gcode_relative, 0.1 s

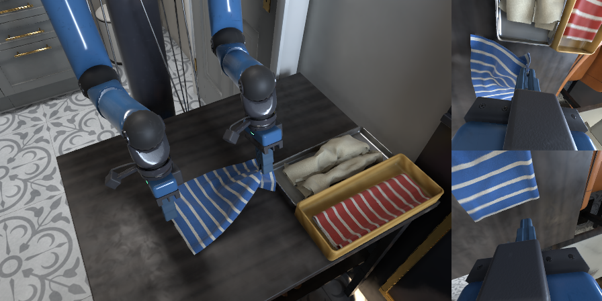R 594 -166 108, 25 0 -97, 97 2 25, 0. L 585 91 114, 29 0 -96, 96 -1 29, 4. Base. Camera 1011 -237 790, -58 30 -76, 46 89 -1

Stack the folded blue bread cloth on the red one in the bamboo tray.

T1 G91 G1 X6.7 Y4.1 Z-6.6 A0.0 B2.2 C0.9 S26.3
T2 G91 G1 X0.0 Y0.0 Z0.0 A0.0 B0.0 C0.0 S5.4
